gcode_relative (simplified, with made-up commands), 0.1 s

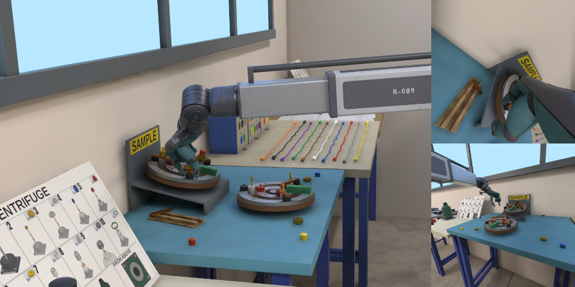R 764 8 978, -18 -33 -93, 87 -49 0, 19, tips 15 19 122, 15 71 123, 6 36 87, -9 32 79, -18 32 70. Base. Camera 273 1433 1369, 27 -94 -21, -96 -27 -4

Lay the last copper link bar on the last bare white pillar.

G91 G1 X21.0 Y0.7 Z-11.5 A-0.9 B0.9 C2.9 S10.9
M100 (thumb) 0.0 1.8 0.0
M100 (index) 0.0 -1.1 0.1
